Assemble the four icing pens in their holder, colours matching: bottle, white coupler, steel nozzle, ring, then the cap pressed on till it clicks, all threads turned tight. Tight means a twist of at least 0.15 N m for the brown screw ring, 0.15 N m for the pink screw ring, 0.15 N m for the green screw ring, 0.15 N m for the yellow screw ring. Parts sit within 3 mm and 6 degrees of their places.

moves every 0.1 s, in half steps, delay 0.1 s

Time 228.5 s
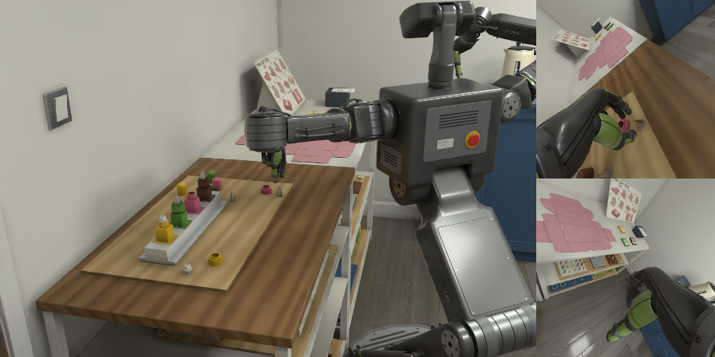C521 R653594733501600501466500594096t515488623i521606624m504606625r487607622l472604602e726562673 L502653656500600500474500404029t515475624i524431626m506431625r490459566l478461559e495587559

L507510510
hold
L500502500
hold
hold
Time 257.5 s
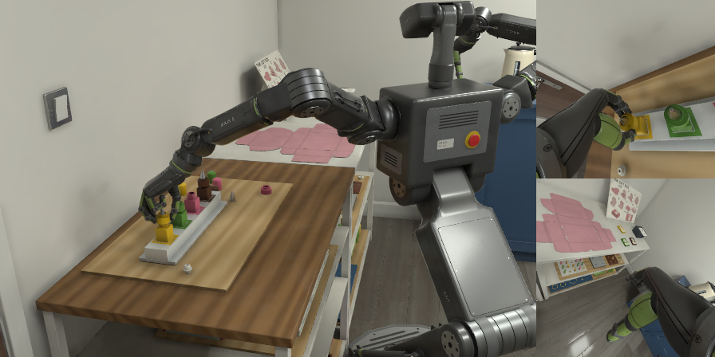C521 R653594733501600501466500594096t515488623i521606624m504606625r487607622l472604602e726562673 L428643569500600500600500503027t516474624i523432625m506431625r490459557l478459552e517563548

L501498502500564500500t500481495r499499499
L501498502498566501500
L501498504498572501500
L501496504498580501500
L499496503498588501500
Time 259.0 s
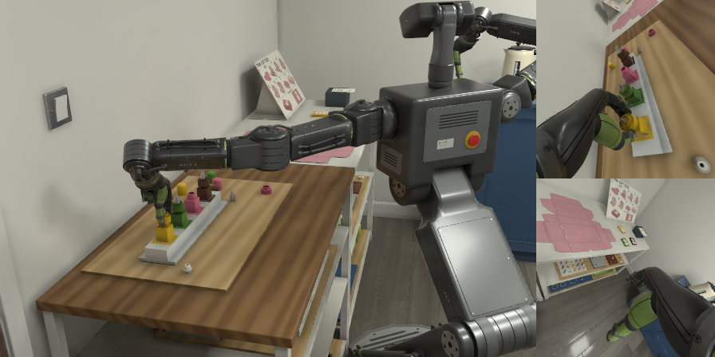C521 R653594733501600501466500594096t515488623i521606624m504606625r487607622l472604602e726563673 L429644569500600501498501400027t515474624i523432625m506431625r490458556l478459551e496596556

L499498503500496500500t501485496i499508498m500507498r500499500
L501498502500490500500t501494499i500503499m500503499
L502496503500476500500t500501500i500499500m500499500r500501500
L502496503500458500500t500503500i500497500m500497500r500501500
L501496502498430501500t500504500i500495500m500495500
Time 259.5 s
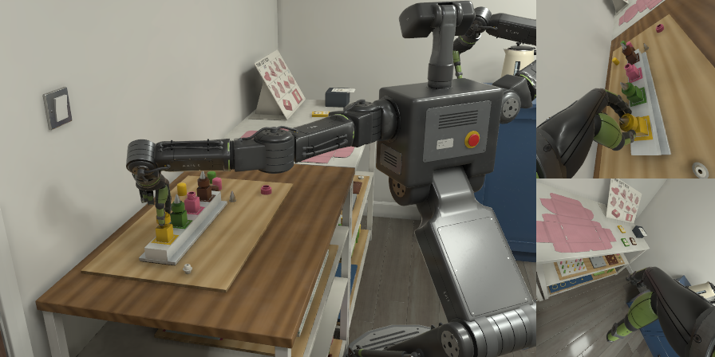C521 R653594733501600501466500594096t515488623i521606624m504606625r487607622l472604602e726563673 L428644569500600500511500401030t514476624i524431625m506430625r490458556l478459551e499597553

L501498502498406501500t501507500i500492500m500493500r500501502l501502502e581476431
L503496501500400500500i500494500m500496500r500501506l501502505
L503496501502404499500i500497500l500501504
L499498503501412502500l500501503
L499498506501424502500r500500502l500500502e522406507
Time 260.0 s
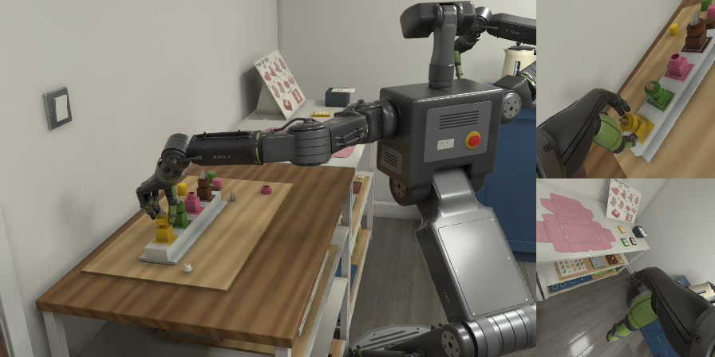C521 R653594733501600501466500594096t515488623i521606624m504606625r487607622l472604602e726563673 L428643569501600500581499441044t515483624i524423625m506424625r490459562l478460555e517588539

L501498504500430500500r500500502
L501498502500432500500r500500502l501500502
L499498503500434500500r500500502
L499496503503436501500r500500502l501500502
L499498503503454501500r500500502l500500502
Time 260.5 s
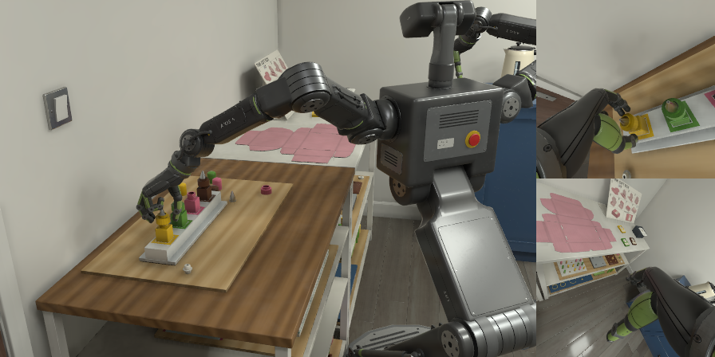C521 R653594733501600501466500594096t515488623i521606624m504606625r487607622l472604602e726562673 L428643569500600499600500501044t515483624i524423625m506424625r490459564l479461558e517560549

hold
L500498500500494500500
hold
L501498502
Lt500499500i500501500
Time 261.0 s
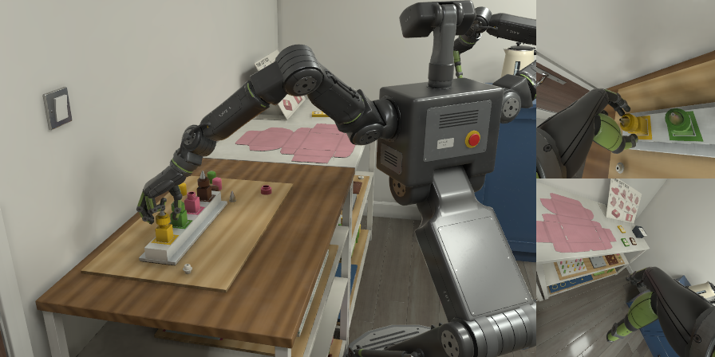C521 R653594733501600501466500594096t515488623i521606624m504606625r487607622l472604602e726562673 L428643569500600500599500516044t515483624i524423625m506424625r490459566l478461560e513552558

L499498503500502500500t500488500i500512500m500511500
L499498503500504500500
L501498502500506500500t500489500i500511500m500511500
L501498502500510500500t501496499i499501499m500501499
L501498502500518500500t501488496i499504498m500504497r500500497l501500498
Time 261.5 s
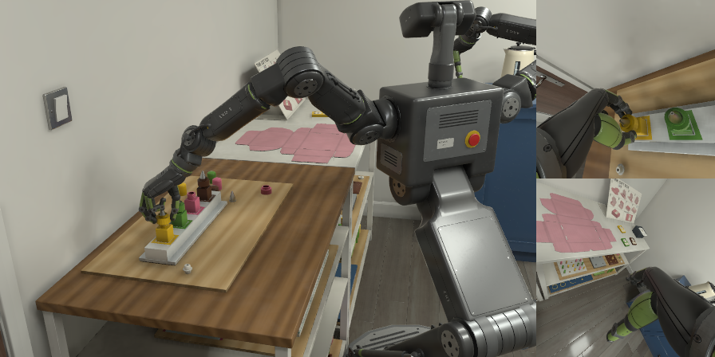C521 R653594733501600501466500594096t515488623i521606624m504606625r487607622l472604602e726562673 L428643569500600500599500512028t515476625i524433626m506432626r490459566l478461560e514553557

L501498502500528500500t502479493i498507497m499507496
L501498502498540501500i499509498r500500497l501499497
L501496502498554501500t501481495i499511497m500510497r500500497l501500497
L501496502500562500500l501500498
L501498502500568500500r500500497l500500498
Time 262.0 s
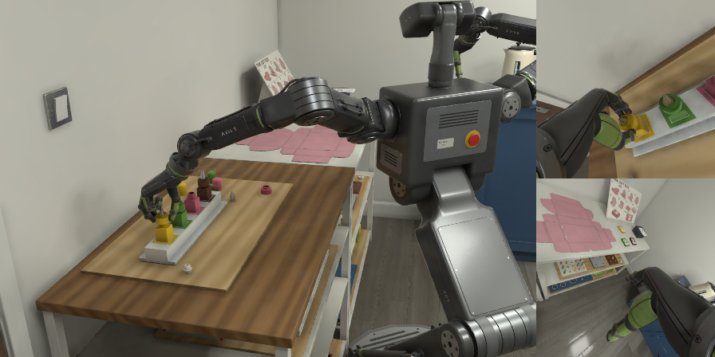C521 R653594733501600501466500594096t515488623i521606624m504606625r487607622l472604602e726562673 L428643569500600500597500476027t516473624i524432625m506431625r490459562l479461556e519567544

L501498504498576501500r500500497l500500498
L501498504498584501500
L502498503498590501500r500499497l500499498
L502498503498594501500
L502498503498594501500
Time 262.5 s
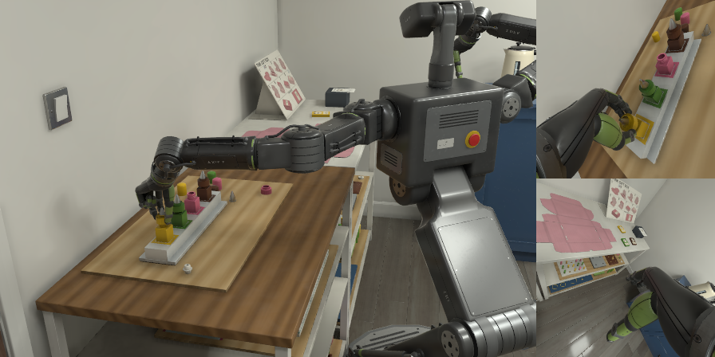C521 R653594733501600501466500594096t515488623i521606624m504606625r487607622l472604602e726562673 L428644569500600500555500417027t516474624i524433625m506432625r490459558l479460553e514592540

L502498503500590500500r500499498l500499499
L502498503500578500500
L502498503497558499500
L503496501497530499500
L503496501
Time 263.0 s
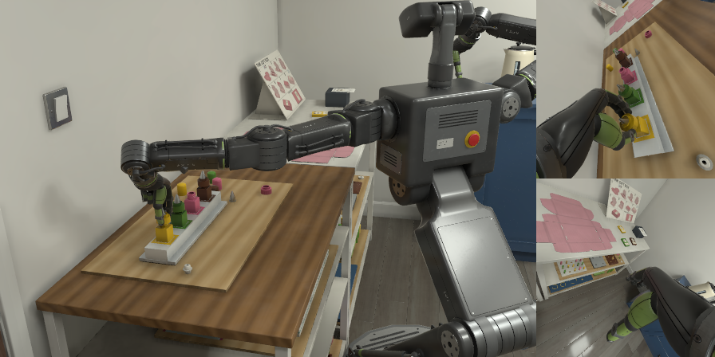C521 R653594733501600501466500594096t515488623i521606624m504606625r487607622l472604602e726562673 L428644569500600501491501400027t516474624i524433625m506432625r490458556l478459552e495597558

hold
hold
hold
L502498503500496500500t500488497i499506499m500506498r500499500
L502498503500492500500t500498500i500501500m500501500r500499500
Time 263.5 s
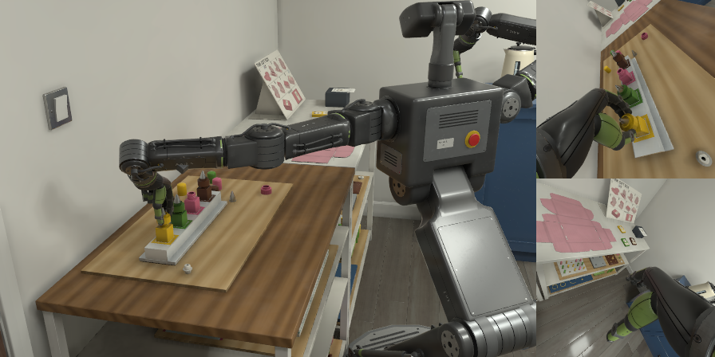C521 R653594733501600501466500594096t515488623i521606624m504606625r487607622l472604602e726562673 L428644569500600501490501401027t515474624i524433625m507432625r490458556l478459551e493596560

L501498502500476500500t500502500i500498500m500498500r500501500
L501498502500458500500t500504500i500496500m500496500r500501500
L503498501498432501500t500507500i500493500m500493500r500501501l500501501e570490429
L501498502499408498500t500507500i499493500r500500504l500501504
L501496502500398500500t500504500r500501503l500501503
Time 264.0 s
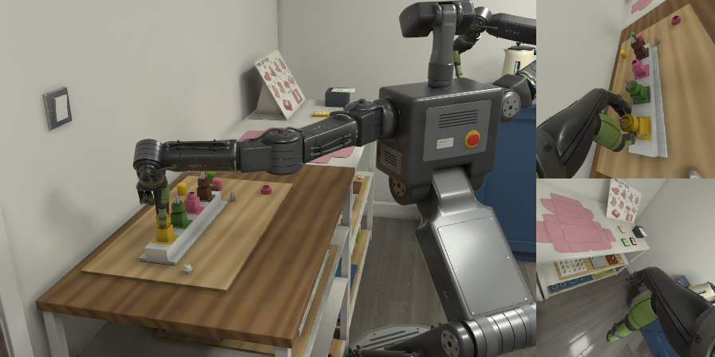C521 R653594733501600501466500594096t515488623i521606624m504606625r487607622l472604602e726562673 L428644569500600499530499405039t515480624i525427625m507426625r490459557l478459552e503596549

L499496503501398502500r500501506
L501496504501406502500l501502503
L502498503501420502500r500500504e531410499
L501498502500426500500l501501503
L499498503500430500500r500500502
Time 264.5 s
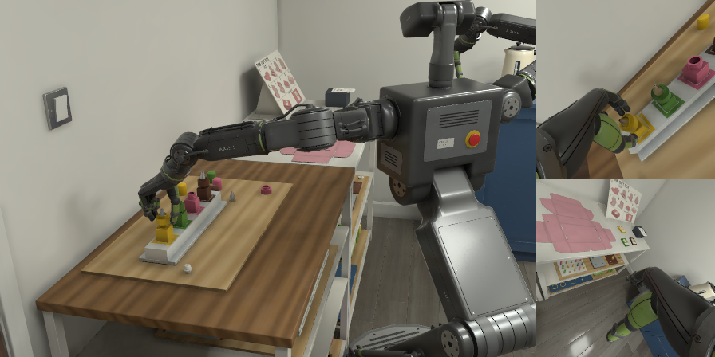C521 R653594733501600501466500594096t515488623i521606624m504606625r487607622l472604602e726562673 L428644569500600500591500459044t515483624i524423625m507424625r491460564l479462557e520581539

L499498503500432500500
L499498503502434499500l500500501
L499498503503436501500
L501498502500434500500l500499501
L500498500500430500500
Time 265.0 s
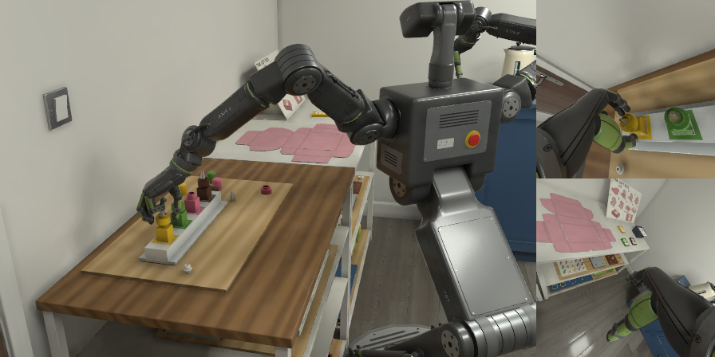C521 R653594733501600501466500594096t515488623i521606624m504606625r487607622l472604602e726562673 L428643569500600500598500519044t515483624i524423625m507424625r491460565l479462559e513552559

L500498500500444500500
hold
L500498500500494500500
hold
Lt500499500i500501500m500501500
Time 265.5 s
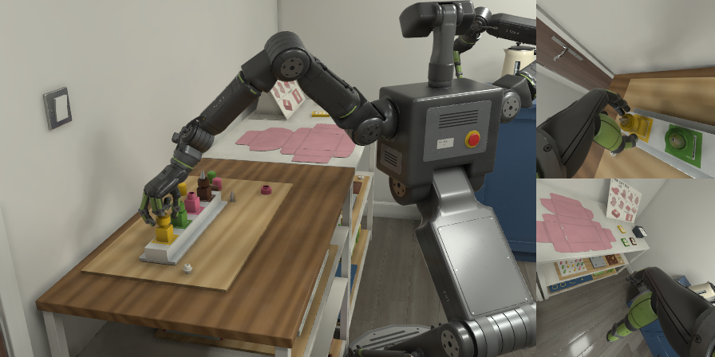C521 R653594733501600501466500594096t515488623i521606624m504606625r487607622l472604602e726562673 L428643569500600500588500548044t515483624i524423625m507424625r491460566l479461559e508547571

Lt500488500i500512500m500512500
L499496503500504500500
L499496503500508500500t500489500i500511500m500508500
L501496502500510500500t501496499i500501499m500501499
L501498502500516500500t501487496i499503498m499504497r499500497l500500498
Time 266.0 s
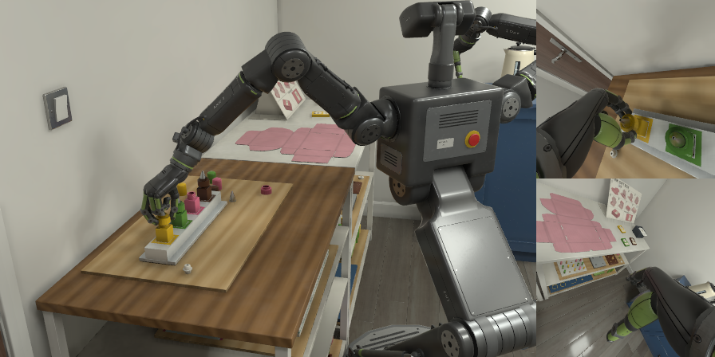C521 R653594733501600501466500594096t515488623i521606624m504606625r487607622l472604602e726562673 L428643569500600500589500545029t515476625i524432626m507432626r491460566l479461559e508547570

L501498502501528502500t502479493i498508497m499508496
L501496502501540502500t501481494r500500497l501500497
L501496502498552501500t501481494i499512497m500511496r500500497
L501496502498558501500t501481495l501499498
L501498502500558500500r500500497l500500498
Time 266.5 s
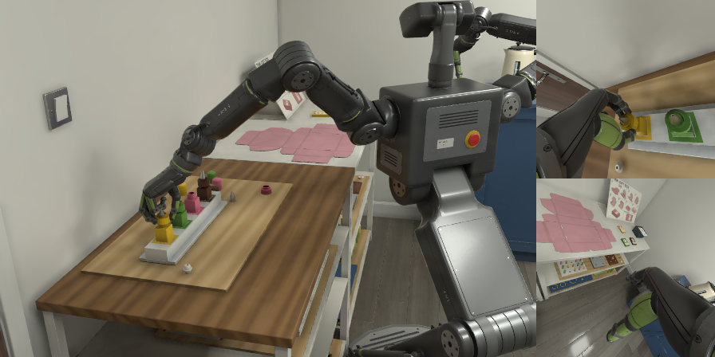C521 R653594733501600501466500594096t515488623i521606624m504606625r487607622l472604602e726562673 L428643569500600500599500512027t516474624i524431625m506432625r490460561l479461556e512551561

L501498502500562500500m500510497l500500498
L501498504498566501500t501480494i498510498r500499497l500500498
L501500504499568503500
L501500504498574501500r500499498l500499498
L501498504498584501500
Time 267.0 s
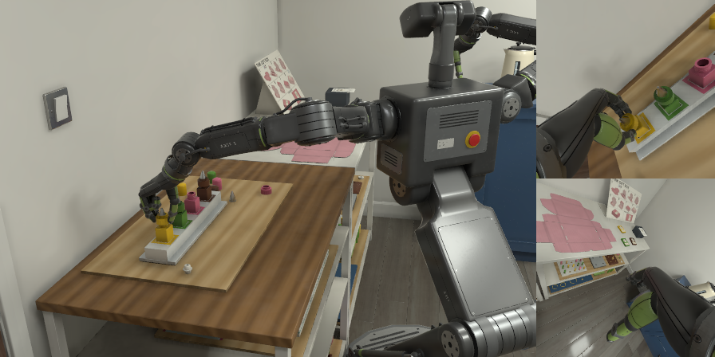C521 R653594733500600501466500594096t515488623i521606624m504606625r487607622l472604602e726562673 L428644568500600501589500455027t515474624i524432625m506433625r490459558l479460553e520577540

L502498503498592501500
L502498503500602500500t500480494r500499499l500499499
L502498503500604500500
L502498503498590501500
L502498503498568501500r499499499
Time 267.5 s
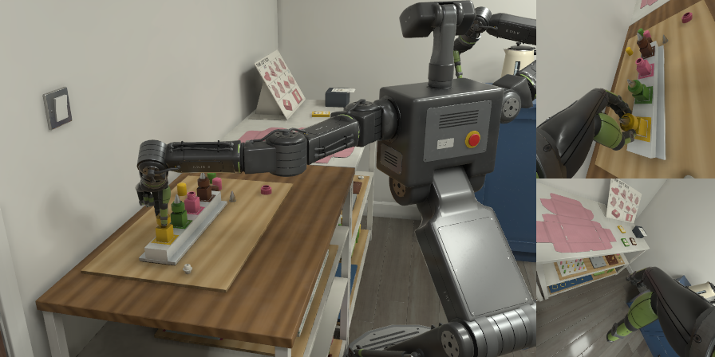C521 R653594733501600501466500594096t515488623i521606624m504606625r487607622l472604602e726562673 L428644569500600501522501402027t515474624i524432625m506432625r490458556l478458551e506596547

L504496502498538501500
hold
L503498501499502498500
L501498502499500498500
hold
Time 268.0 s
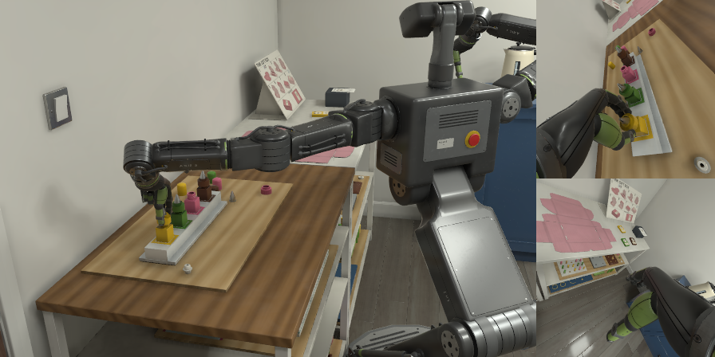C521 R653594733501600501466500594096t515488623i521606624m504606625r487607622l472604602e726563673 L429644569500600501498501400027t514474624i524432626m506432625r490457556l478458551e497597556

hold
hold
L501498502500498500500t501487497i499507498m500507498
L501496502500492500500t500497500i500502500m500502500
L502496503500476500500t500502500i500498500m500499500
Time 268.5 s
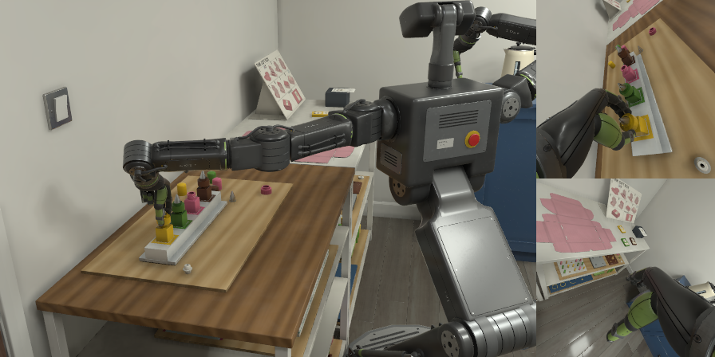C521 R653594733501600501466500594096t515488623i521606624m504606625r487607622l472604602e726562673 L428644569500600500500500400027t514474624i524432625m506432626r490457556l478458551e496597556

L504498502500456500500t500503500i500496500m500496500e549492450
L503498501500428500500t501506500i500493500m500493500r500500501l500500501
L501498502499406498500t501507500i500493500m500492500r500500503l501502503
L501496502500400500500t501505500i500496500m500495500r500501504l500501503
L499496503501406502500r500502507l501502505
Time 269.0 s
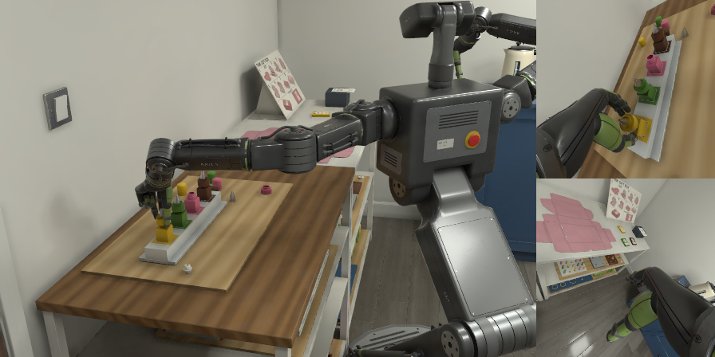C521 R653594733501600501466500594096t515488623i521606624m504606625r487607622l472604602e726563673 L428644569501600500556499417042t515482624i524424626m506424626r490458558l478460553e510594543

L499498503501414502500r500500504
L501498504500422500500r500499503l500500503
L499496503500430500500r500500502l500500502e501390533
L499496503500434500500r500500502
L501498502500434500500l501500501
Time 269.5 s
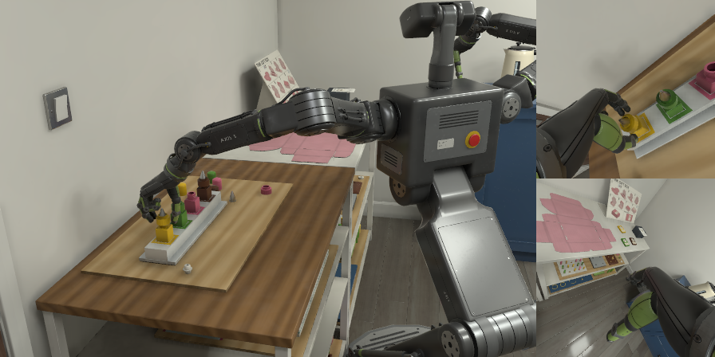C521 R653594733501600501466500594096t515488623i521606624m504606625r487607622l472604602e726562673 L428644569501600500597499477044t515483624i524424626m506423626r490459564l478461558e519572542

L499498503500436500500r500501501l501500501
L499498503501454502500r500501501
L499500503501478502500
hold
Lr500500501
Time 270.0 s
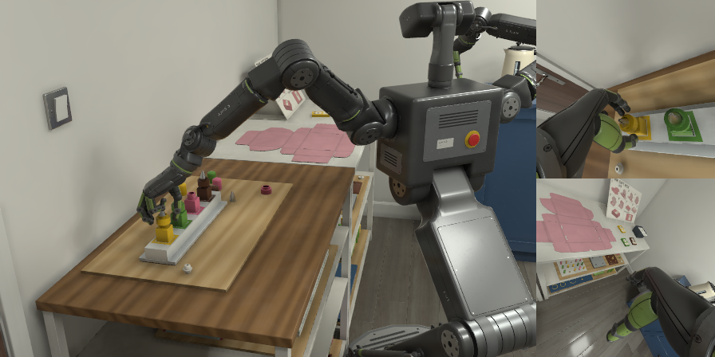C521 R653594733501600501466500594096t515488623i521606624m504606625r487607622l472604602e726562673 L428644569500600500599500516045t515483624i524424626m506423626r490459565l479461559e512550562

hold
hold
L502498503500502500500t500493500i500508499m500508499
L502498503500506500500t500488500i500513499m500513499
L501496502500508500500t500488500i500512500m500512500
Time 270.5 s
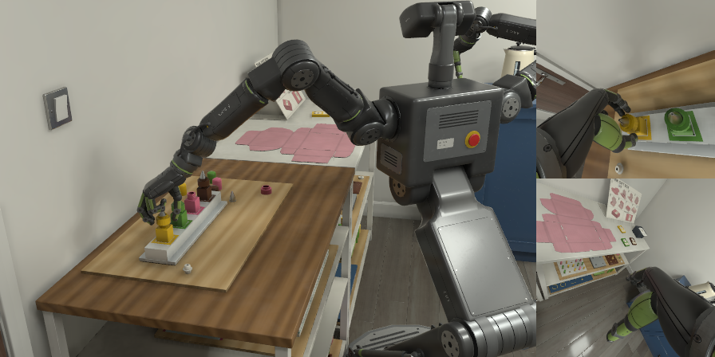C521 R653594733501600501466500594096t515488623i521606624m504606625r487607622l472604602e726562673 L428644569500600500599500515037t515480624i524428625m506427625r490460566l479461559e512550562

L500496500500510500500t500499500i499500500m500501500
L501498502499522498500t501491497i499501499m500502498r500500498l500500499
L501498502500534500500t502483495i499505498m500506496r500500497l500500497
L501498502500546500500t501480494i499509497m500509496l501500497
L501498502498558501500t500481494i499511497m500511496r500500497
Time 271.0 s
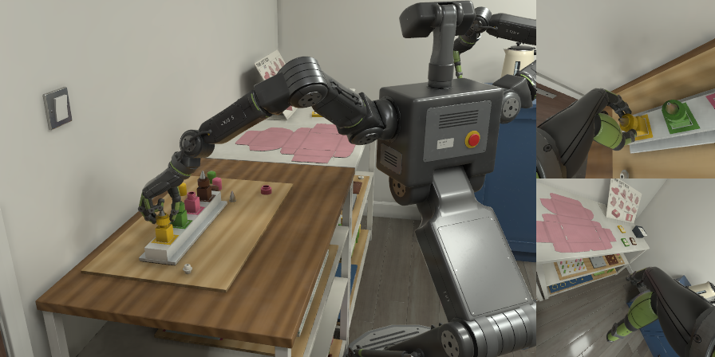C521 R653594733501600501466500594096t515488623i521606624m504606625r487607622l472604602e726562673 L428644569500600501600500494027t516474624i524432625m506431625r490460564l479461558e516558552

L501498502498564501500t500481495r500500497l501499498
L501498504500572500500l500500498
L501498504500578500500r500500497l500500498
L501498504499586503500m499510497l500500498
L502498503499592503500
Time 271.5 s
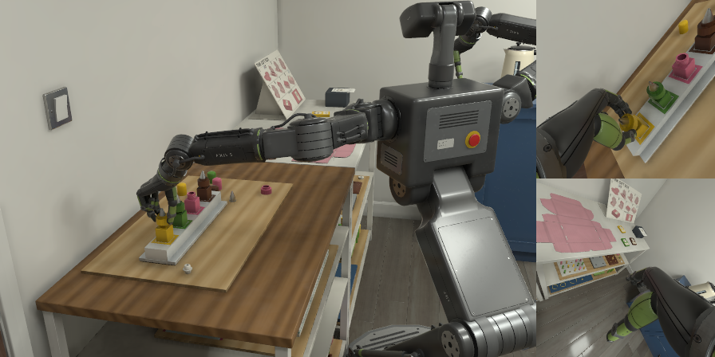C521 R653594733500600501466500594096t515488623i521606624m504606625r487607622l472604602e726562673 L428644569501600501576500435027t516474624i524433625m507432625r490460560l479460554e518586539

L502498503498594501500r500499497l500499498
L502498503498596501500
L502496503498586501500
L502496503499570498500r500499499l500499499
L502498503499546498500
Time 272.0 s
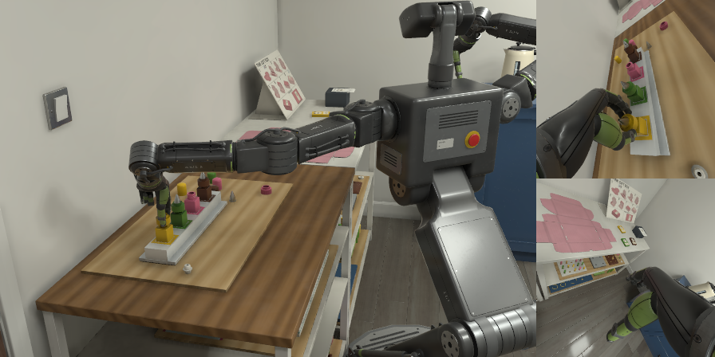C521 R653594733501600501466500594096t515488623i521606624m504606625r487607622l472604602e726562673 L428644569500600501504501400027t516474624i524433625m506432625r490459557l478459552e501597552

L502498503497520499500
Lt499481495r499499499
hold
hold
hold
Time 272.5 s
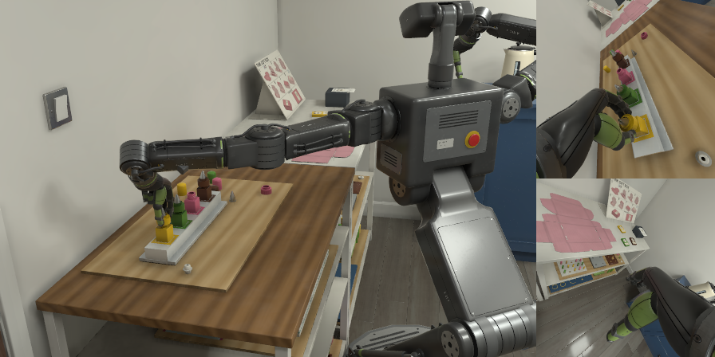C521 R653594733501600501466500594096t515488623i521606624m504606625r487607622l472604602e726563673 L429644569500600500489500401027t515475624i524433625m506432625r490458556l478458551e494597560

L501498502500496500500t500482495i499508498m500509497
L501498502500492500500t500492498i499504499m500504499
L502496503500478500500t500501500i500499500m500499500
L502496503500458500500t500503500i500497500m500498500e545496448
L501498502500434500500t501504500i500495500m500496500
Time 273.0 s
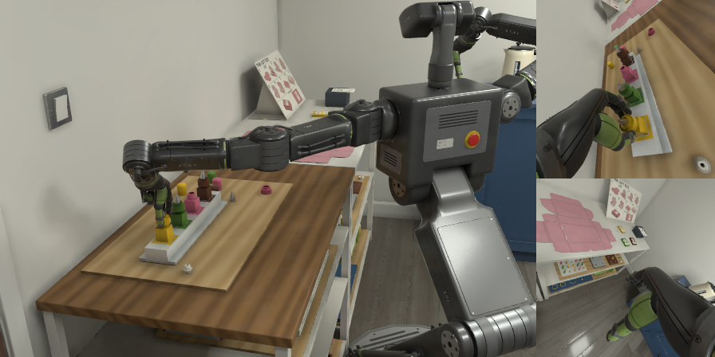C521 R653594733501600501466500594096t515488623i521606624m504606625r487607622l472604602e726563673 L428644569500600500502500400030t514477624i524432625m506431625r489458556l478458551e496597556

L501498502500416500500t501506500i500492500m500493500r500502502l501501502
L501496502500408500500r500502506l500501503
L501496502501406502500r500500505l500501503e571454452
L499498503501408502500r500500503l501501505
L502498503500414500500r500500502
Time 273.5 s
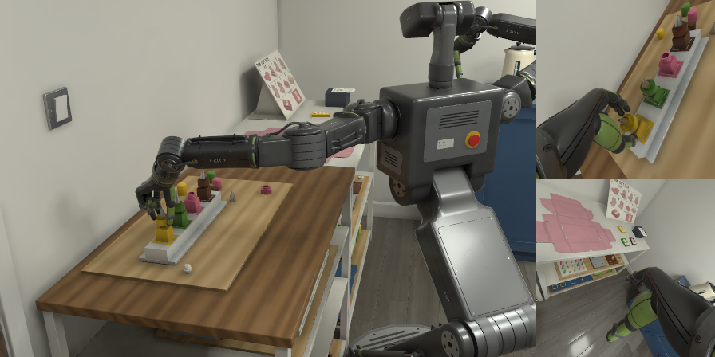C521 R653594733501600501466500594096t515488623i521606624m504606625r487607622l472604602e726562673 L428644569500600500573500431044t515483624i524424625m506424625r490459561l478460554e515591540

L501498504500422500500m501500500r500500502l501501504
L499496503501430502500r500500502l500500502
L498498501501436502500r500500502e482386563
L499498503502438499500r500500502l500500501
L499498503502440499500
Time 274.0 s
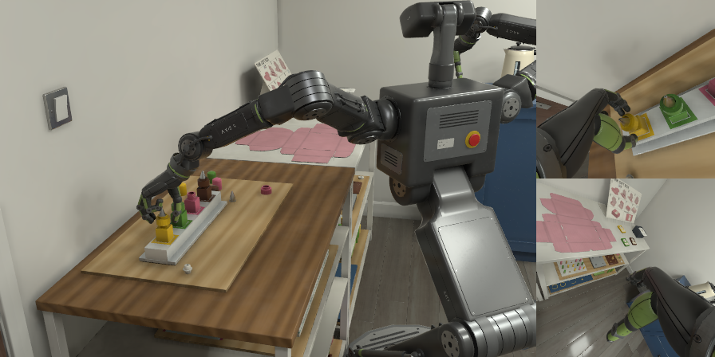C521 R653594733501600501466500594096t515488623i521606624m504606625r487607622l472604602e726562673 L428644569500600500600500491044t515483624i524424625m507424625r490459564l478460559e518564547

L499498503500458500500r500501501
L501500502500482500500
hold
hold
hold
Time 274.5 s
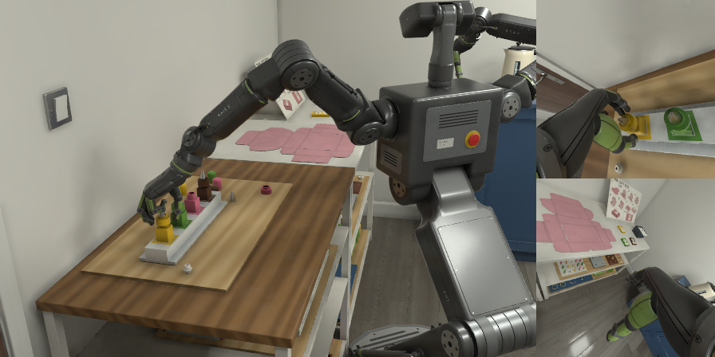C521 R653594733501600501466500594096t515488623i521606624m504606625r487607622l472604602e726562673 L428644569500600500599500515044t515483624i524424625m507424625r490460566l478461560e512550562

hold
L499496503500502500500t500492500i500507500m500509500
L499496503500506500500t500488500i500511500m500512500
L501496502500508500500i500511501m500511500
L501496502500510500500t500502500i500504500m500501499
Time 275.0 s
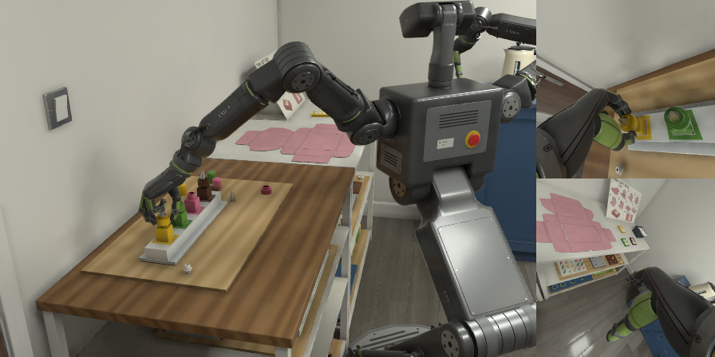C521 R653594733501600501466500594096t515488623i521606624m504606625r487607622l472604602e726562673 L428644569500600501599500512030t515476624i524431625m507432626r490460566l478461560e512551560

L501498502498520501500t501496499i499500499m499503498
L501498502498532501500t502486496i499503498m499506497r500499498l501500498
L499498503500546500500t502479494i499506498m499509497r500500497
L499498503500558500500t501482495i499508498l501500497
L502498503500564500500t500483496m500510497r500500497
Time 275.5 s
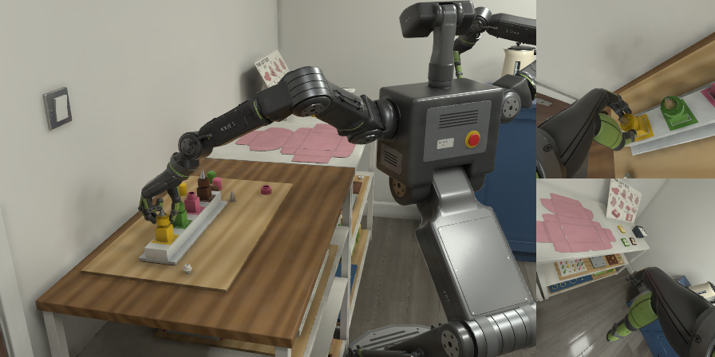C521 R653594733501600501466500594096t515488623i521606624m504606625r487607622l472604602e726562673 L428644569500600500599500484027t516474624i524432625m506433625r490460564l479461558e517562548

L502498503498570501500t499484496i499509498r500500497l501500498
L501498504498578501500l501500498
L501498504498586501500r500500497l500500498
L502498503500598500500t499482495l500500498
L502498503500606500500t499480495r500499497l500500498
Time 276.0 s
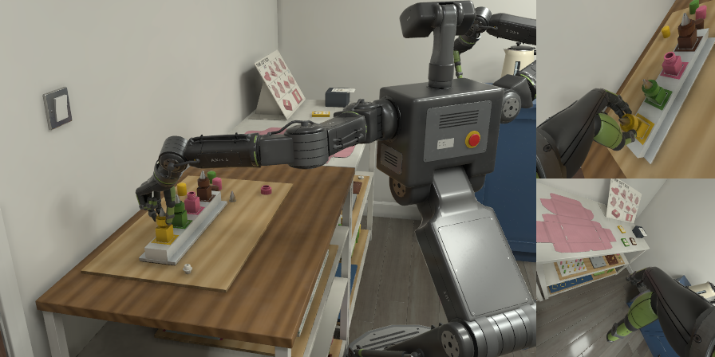C521 R653594733501600501466500594096t515488623i521606624m504606625r487607622l472604602e726562673 L428644569500600500564500423027t516475624i524432625m506433625r490460560l479461554e516590539

L502498503498600501500l500499498
L502498503498584501500r500499498
L504498502500552500500i498509498m500510496r500499499l500499499
hold
L503498501497504499500
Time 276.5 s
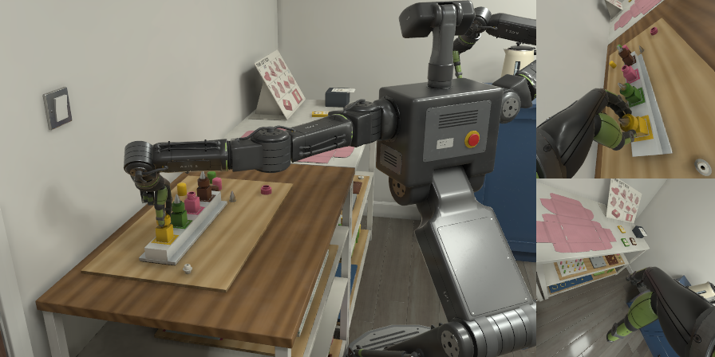C521 R653594733501600501466500594096t515488623i521606624m504606625r487607622l472604602e726562673 L428644569500600501499501400027t515475624i524432625m506433625r490459557l478459552e497597555

Lr500499499l500499499
hold
Lt500483495i499508498m500509497
L499498503500498500500t500493498i500503499m500504499
L501498502500494500500t500501500i500499500m500499500r500501501l500501501
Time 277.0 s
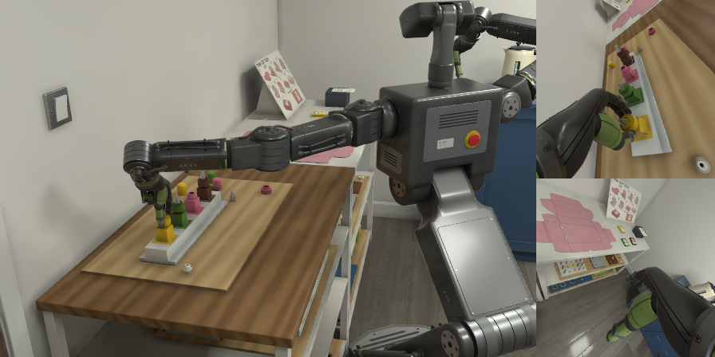C521 R653594733501600501466500594096t515488623i521606624m504606625r487607622l472604602e726562673 L428644569500600500498500400027t515475624i523432625m506433625r490458556l478458551e496597556

L502498503500480500500t500503500i500497500m500497500
L502498503500462500500t500504500i500495500m500495500
L501498502500434500500t500507500i500492500m500491500r500500503l501501502e562490439
L500498500500408500500i500495500m500493500r500501504l501501504
L503496501500400500500t500503500i500497500m500496500r500502504l501501503
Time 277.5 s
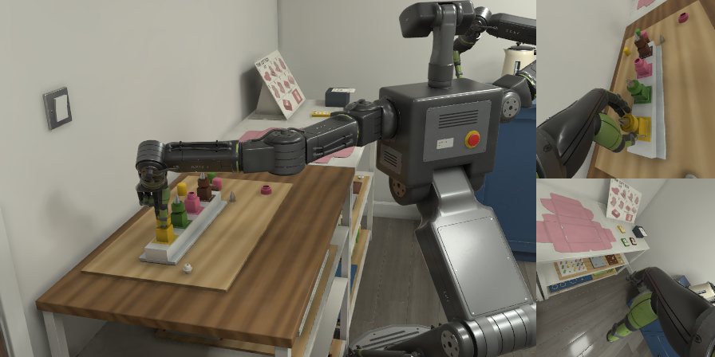C521 R653594733501600501466500594096t515488623i521606624m504606625r487607622l472604602e726562673 L428645569501600500536500407041t515481624i524425625m506425626r490459558l478460553e505596548

L502496503500404500500r500500505e566438462
L501496504500410500500r500500504l500500502
L499496503501420502500
L499496503501428502500r500500502
L499498503500432500500l500500502
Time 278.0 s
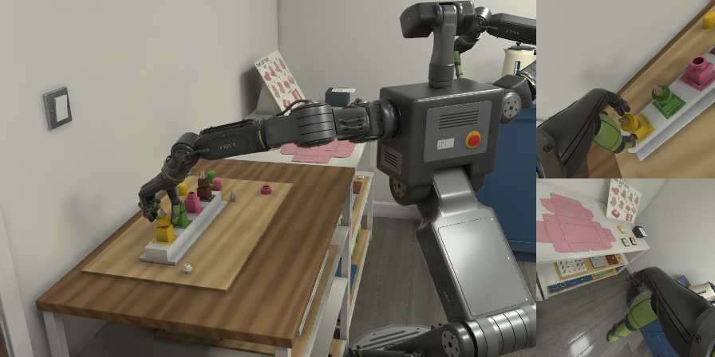C521 R653594733501600501466500594096t515488623i521606624m504606625r487607622l472604602e726562673 L428644569500600500593500463044t514483624i524424625m506423626r490460565l478461557e520578540

L499498503500436500500
L499498503500438500500e460392602
L499498503502448499500l501500501
L499500503502472499500
hold
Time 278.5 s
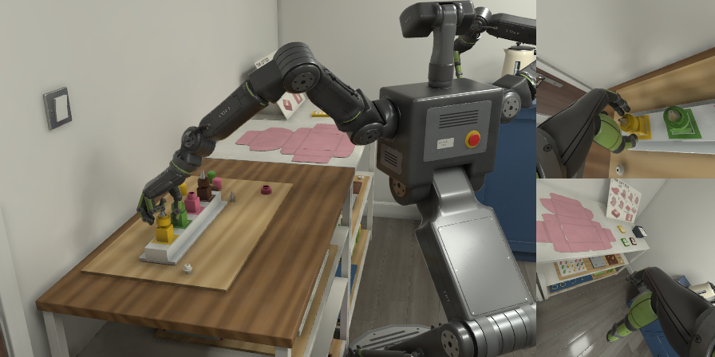C521 R653594733501600501466500594096t515488623i521606624m504606625r487607622l472604602e726562673 L428644569501600500599499514044t514483624i524424625m506423626r491460566l479461559e512551560

hold
L502496499
Lt501490500i500509500m500510500
L502498503498502501500t501488500i500512500m500513500
L499498503498506501500t500489500i500511500
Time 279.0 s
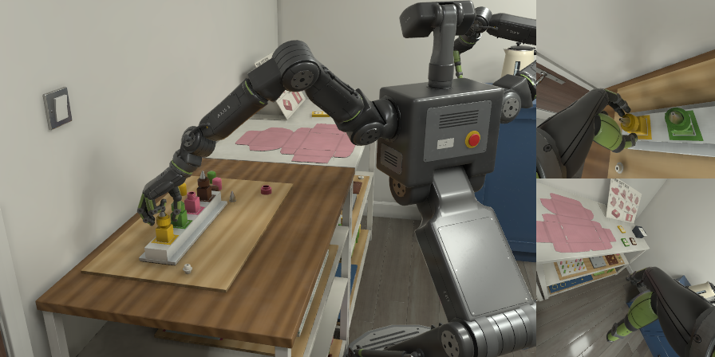C521 R653594733501600501466500594096t515488623i521606624m504606625r487607622l472604602e726562673 L428644569500600500599500515035t515479624i524428625m506428626r491460566l479461559e512551561

L501498502500510500500t500498500i500500499m500500499
L501498502500514500500t501489497i499502498m500502497r499499498l500500498
L501498502500524500500t502481494i499506497m500506496r500500497
L501498502500536500500t501481494i499509498m500509497l500500497
L499496503501550502500t501481495i499512498m500510497r500500497
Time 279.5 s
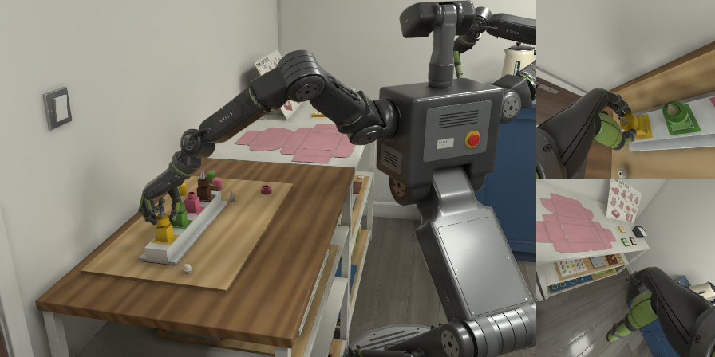C521 R653594733501600501466500594096t515488623i521606624m504606625r487607622l472604602e726562673 L428644569501600500600499500027t516473624i524430625m506432625r490460563l479461557e514555555

L499496503501560502500t500482495r500500497l501499498
L501498502498562501500m500510497r500500497l501499498
L501498504498570501500r500500497l500499498
L501498504498580501500
L502498503498588501500r500499497l500500498
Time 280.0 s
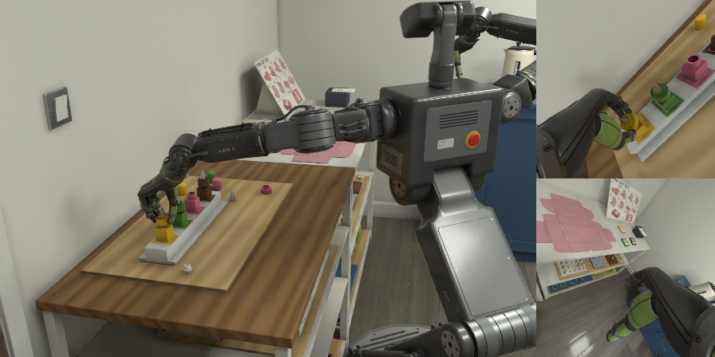C521 R653594733500600501466500594096t515488623i521606624m504606625r487607622l472604602e726562673 L428644569500600500584500446027t516474624i524431625m506432625r491460559l479459554e519581539

L502498503498600501500
L502498503500606500500l500499498
L502498503500598500500
L502498503498578501500r499499499
L502498503498546501500
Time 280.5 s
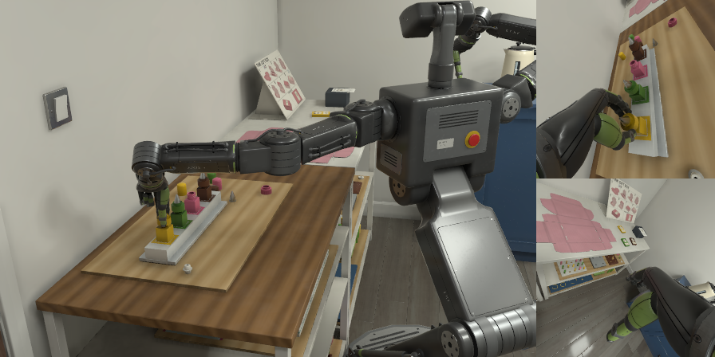C521 R653594733501600501466500594096t515488623i521606624m504606625r487607622l472604602e726562673 L428645569500600501512501401027t515474624i524431625m506433625r491459557l478458552e502597550

hold
Lr500498499
L503498501
hold
Lt501486496i499508498m500507498
